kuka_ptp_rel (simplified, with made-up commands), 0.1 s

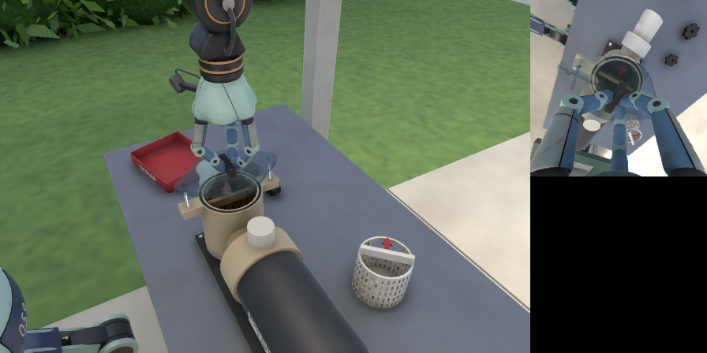R joints 2 10 112 0 47 -3, 412 -16 874, 0 0 -100, 100 2 0, 5, tips 0 -16 145, 6 6 142, -5 5 143. Torso joints 152. Base. Camera 242 -492 1248, 34 70 -63, 89 -45 -2

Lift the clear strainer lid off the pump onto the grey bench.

GRIP(10.4)
SET_index({index_x 1.1, index_y -0.2, index_z 1.0})
SET_middle({middle_x -1.0, middle_y -0.2, middle_z 1.0})
